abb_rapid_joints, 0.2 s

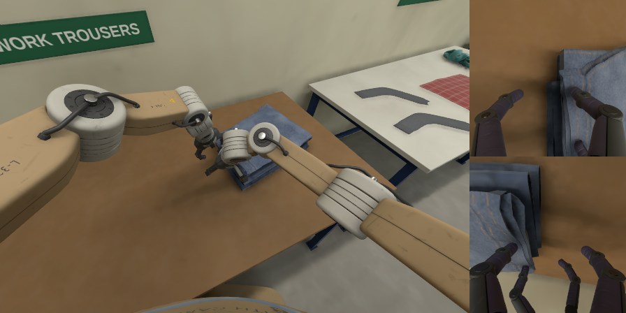R joints 56 -14 -53 50 -45 -59 -28, 519 68 886, 45 22 -87, -59 80 -10, 100, tips 0 -56 147, 0 61 146. L joints 87 -3 -121 44 -47 0 -86, 598 116 879, 42 -6 -91, 56 -76 31, 72, tips 0 42 146, 0 -46 146. Torso joints 548. Base. Head 3 49. Camera 98 5 1415, 66 4 -75, 6 -100 0
T_ROB_R: MoveAbsJ [56.2,-13.8,-53.5,49.7,-44.7,-58.5,-27.7], vmax, fine, tool0;
T_ROB_R: g_MoveTo 100.1;
T_ROB_R: Set_thumb [0.0,-55.8,146.9];
T_ROB_R: Set_index [0.0,61.0,146.5];
T_ROB_L: MoveAbsJ [86.8,-2.9,-120.7,43.7,-47.1,0.4,-85.9], vmax, fine, tool0;
T_ROB_L: g_MoveTo 71.7;
T_ROB_L: Set_thumb [0.0,42.3,146.3];
T_ROB_L: Set_index [0.0,-46.0,146.4];
Set_torso [548.4];
Set_base [0.0,0.0,0.0];
Set_head [3.3,48.6];

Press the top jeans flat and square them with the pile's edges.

T_ROB_R: MoveAbsJ [56.3,-13.5,-50.8,51.6,-48.0,-60.2,-26.3], vmax, fine, tool0;
T_ROB_R: g_MoveTo 99.3;
T_ROB_R: Set_thumb [0.0,-55.8,147.9];
T_ROB_R: Set_index [0.0,61.6,146.9];
T_ROB_L: MoveAbsJ [88.5,-1.6,-119.9,46.5,-48.2,-0.1,-85.3], vmax, fine, tool0;
T_ROB_L: g_MoveTo 71.9;
T_ROB_L: Set_thumb [0.0,43.3,146.3];
T_ROB_L: Set_index [0.0,-45.7,146.4];
Set_base [-0.1,0.2,0.0];
